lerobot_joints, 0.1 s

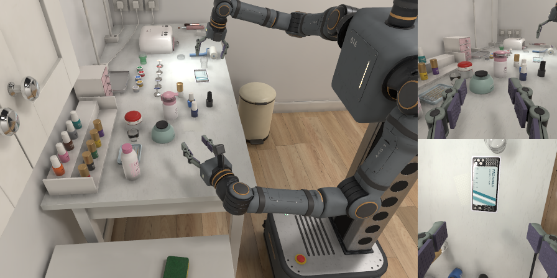R joints 14 67 96 58 -95 90, 490 -523 128, 20 -15 -97, -98 -8 -19, 100. L joints 11 8 90 93 -65 102, 577 53 125, 42 -91 1, -91 -42 0, 56. Torso joints 605. Camera 594 742 746, -6 -75 -66, -100 8 1
{"right_j1.pos": 14.3, "right_j2.pos": 66.6, "right_j3.pos": 95.7, "right_j4.pos": 58.1, "right_j5.pos": -95.4, "right_j6.pos": 89.9, "right_grip.pos": 94, "left_j1.pos": 11.1, "left_j2.pos": 7.8, "left_j3.pos": 89.7, "left_j4.pos": 93.3, "left_j5.pos": -65.5, "left_j6.pos": 101.9, "left_grip.pos": 53, "t1.pos": 605.0}

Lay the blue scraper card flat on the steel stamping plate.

{"done": true}
